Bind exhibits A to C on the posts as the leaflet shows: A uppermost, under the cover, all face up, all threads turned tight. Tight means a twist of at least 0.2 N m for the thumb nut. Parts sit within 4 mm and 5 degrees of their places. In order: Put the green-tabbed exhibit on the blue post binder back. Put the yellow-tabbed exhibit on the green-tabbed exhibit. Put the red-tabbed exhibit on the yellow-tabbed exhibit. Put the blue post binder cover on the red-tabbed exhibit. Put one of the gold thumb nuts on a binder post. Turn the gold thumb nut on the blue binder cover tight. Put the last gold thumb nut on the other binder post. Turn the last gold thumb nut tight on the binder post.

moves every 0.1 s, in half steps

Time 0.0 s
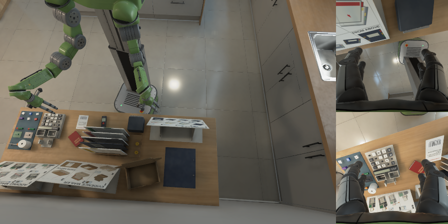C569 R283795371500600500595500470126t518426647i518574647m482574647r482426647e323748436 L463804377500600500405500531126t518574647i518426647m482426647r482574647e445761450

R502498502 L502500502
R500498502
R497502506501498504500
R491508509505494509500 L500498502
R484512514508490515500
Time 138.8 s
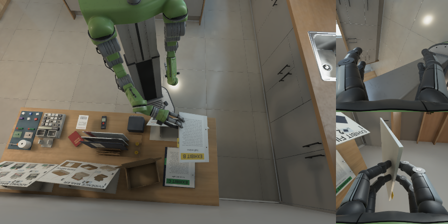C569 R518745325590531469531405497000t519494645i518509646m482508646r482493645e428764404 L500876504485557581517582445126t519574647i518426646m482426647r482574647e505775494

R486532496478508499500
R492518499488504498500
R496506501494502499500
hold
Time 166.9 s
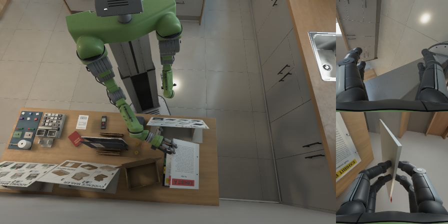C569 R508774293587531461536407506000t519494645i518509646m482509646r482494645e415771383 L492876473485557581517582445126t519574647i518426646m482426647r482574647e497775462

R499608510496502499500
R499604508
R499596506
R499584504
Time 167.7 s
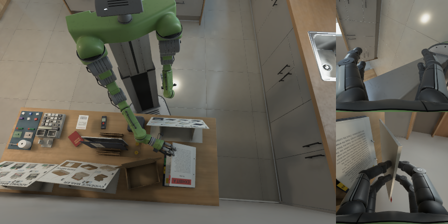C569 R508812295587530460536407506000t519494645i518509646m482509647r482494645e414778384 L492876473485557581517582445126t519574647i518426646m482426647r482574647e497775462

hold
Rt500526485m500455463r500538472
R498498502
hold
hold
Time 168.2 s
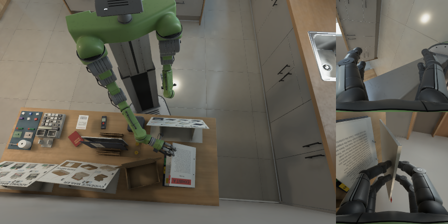C569 R508813295587531460536407506000t519494645i518509646m482508646r482493645e414778384 L492876473485557581517582445126t519574647i518426646m482426647r482574647e497775462

R496506499498498498500
R494514499498496498500
R492524499
R490526497498498498500
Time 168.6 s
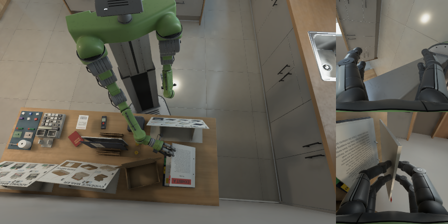C569 R507816295587530462535407507000t519494645i518509646m482508646r482493645e415778383 L492876473485557581517582445126t519574647i518426646m482426647r482574647e497775462

R492526499
R496520501
R490524503502502502500
R481534503507504505500t500526485i500456459
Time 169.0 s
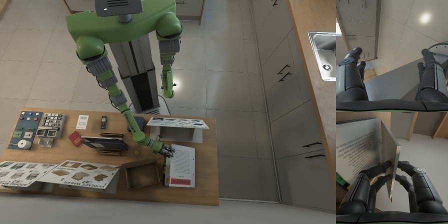C569 R506821294588530462535407507000t519494645i518509646m482508646r482493645e415779382 L492876473485557581517582445126t519574647i518426646m482426647r482574647e497775462

R477538503511506508500
R479538503513506510500
R481538503513506510500i500457461m500457464r500540471
R482540501512506512500
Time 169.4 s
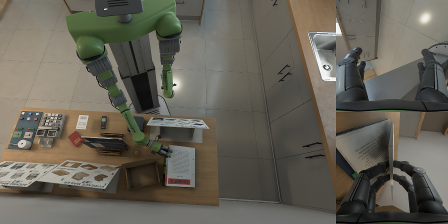C569 R502830295584539462541409497000t519492646i518507644m482506645r482491646e415779382 L492876473485557581517582445126t519574647i518426646m482426647r482574647e497775462

R486540502512504512500t499528483i500459463m500459466r500542469
R490536503512504514500
R494536501512504514500t500529482i500460465m500460468r500543467
R496534501510502514500
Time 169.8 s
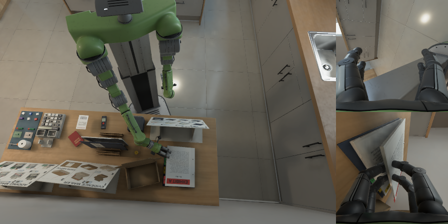C569 R500839295579550464549414487000t518491647i518506643m482506645r482490647e416778379 L492876473485557581517582445126t519574647i518426646m482426647r482574647e497775462

R496528501508502513500t500531480i500461466
R498522502509500511500
R500514502507500509500t500532480i500462467m500461469
hold
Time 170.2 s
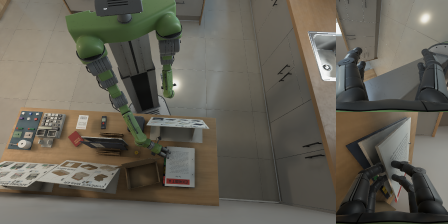C569 R500843295576555465552416483000t519489648i518506643m482505645r482489648e417777378 L492876473485557581517582445126t519574647i518426646m482426647r482574647e497775462

Ri500462469m500461470r500545465
hold
hold
R500508502508498515500
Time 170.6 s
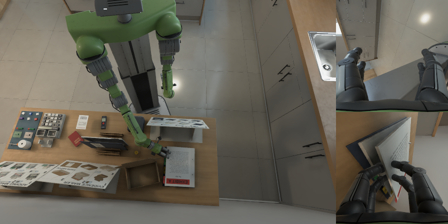C569 R500843295576554465552416483000t519489648i518506643m482506644r482489648e417777378 L492876473485557581517582445126t519574647i518426646m482426647r482574647e497775462

R500510502511498522500
R500510502513500526500i500462470m500461471r500545463
R500514502515500526500t500527486i500470480m500469481r500537475
Rt500510496i500488495m500488495r500514494
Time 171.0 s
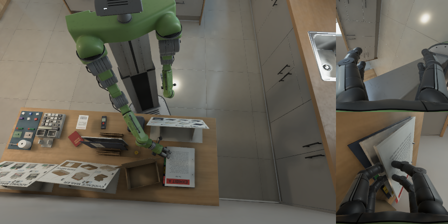C569 R500843295571563467560422480003t519487648i518506643m482507644r482489648e419776376 L492876473485557581517582445126t519574647i518426646m482426647r482574647e497775462

R497516504510498516500t500501499i500499500m500499500r500499500
Rt500501499i500501500m500501500
R500502500t500501499i500501500m500501500r500499499
Rt500501499i500502500m500502500r500499499
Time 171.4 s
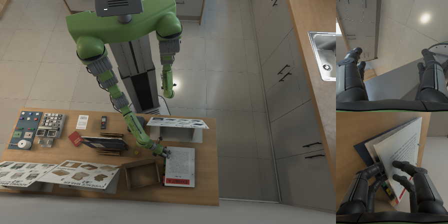C569 R499845295567568470564427478009t519483649i518508643m482508645r482486649e419775375 L492876473485557581517582445126t519574647i518426646m482426647r482574647e497775462

Rt500499499i500503500m500503500r500497499
Ri500503500m500503500
Rt500500498i500502500
R500498500i500499500m500500501
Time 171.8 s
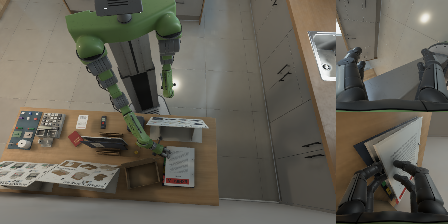C569 R499845295566569471565428477014t519482648i518511643m482511645r482484648e420775375 L492876473485557581517582445126t519574647i518426646m482426647r482574647e497775462

Rt500500499i500501501m500502501r500498500
R498498502t500501499i500502502m500503501r500499499
R494498503t500501499i500506502m500505501r500498499
R485498508i500505502m500505501r500499499
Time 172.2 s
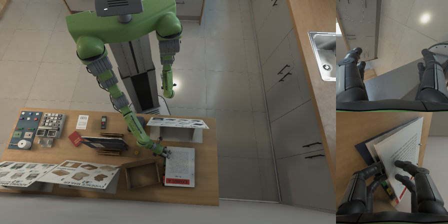C569 R499845295566569471565428477017t519481647i518514645m482515646r482482647e420775375 L492876473485557581517582445126t519574647i518426646m482426647r482574647e497775462

R476496511t500500499i500506502m500505501r500498500
R470496514t500500499i500504501
R466496515t500499499i500504500m500504500r500498500
R461494517
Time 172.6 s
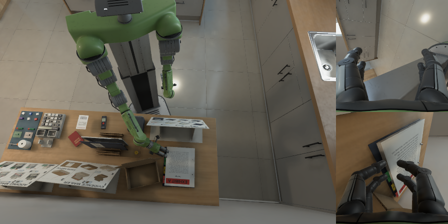C569 R493845298566569471565428477022t519481646i518519647m482519647r482481647e416776379 L492876473485557581517582445126t519574647i518426646m482426647r482574647e497775462

R459488519t500499501
R459474519
R463454517
R474426511
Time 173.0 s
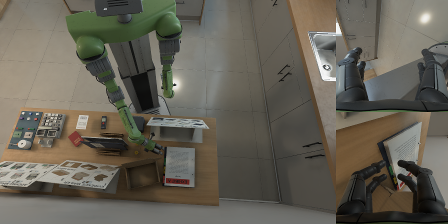C569 R484837302566569471565428477025t519480647i518520646m482521646r482480647e411776387 L492876473485557581517582445126t519574647i518426646m482426647r482574647e497775462

R483402504
R493390491
R500390484500498502500t500503500i500498500m500498500r500503500
R502392486499494510500t500505500i500496500m500496500r500505500
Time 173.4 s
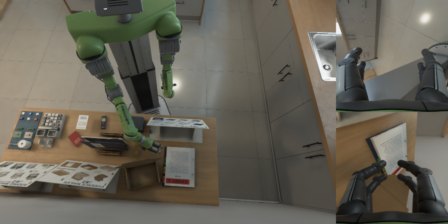C569 R483815300566570471566428478022t519481647i518520646m482520646r482481647e410772389 L492876473485557581517582445126t519574647i518426646m482426647r482574647e497775462

R501398494498490518500t500505500m500496500r500505500
R495408503494486527500t500501500i500499500m500498500r500501500
R489416509491486533500t500506497i500492497m500491497r500509496
R477420505491490537500t500501500i500499500m500499500r500501500
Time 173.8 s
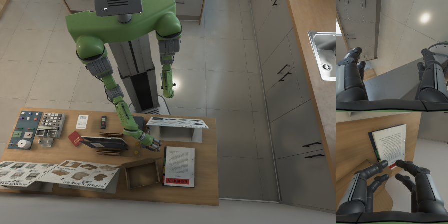C569 R481798301555579472579440486015t519485646i518516646m482516646r482485646e412767385 L492876473485557581517582445126t519574647i518426646m482426647r482574647e497775462

R472420498491494537500t500504499i500495499m500495499r500506499
R466414483493498539500t500508497i500490496m500490496r500511496
R466412465495502538500t500498501i500501501m500501501r500498501
R472416442504504531500
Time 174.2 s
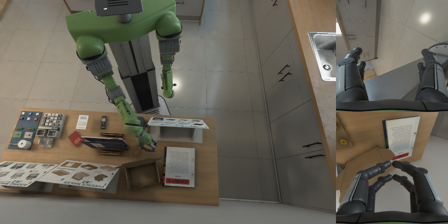C569 R473779296531590468593464490005t519489645i518510644m482510645r482491645e418758377 L492876473485557581517582445126t519574647i518426646m482426647r482574647e497775462

R478424424513508522500
R478434412519514509500
R472444411525518497500
R462456422524524489500
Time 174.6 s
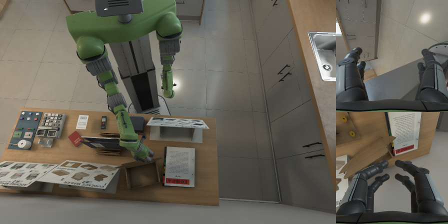C569 R469768281524595478593471478013t519485647i518515646m482514646r482486647e425742357 L492876473485557581517582445126t519574647i518426646m482426647r482574647e497775462

R454462437520528485500
R446472450517530482500
R443474458515532482500
R442480464512534484500
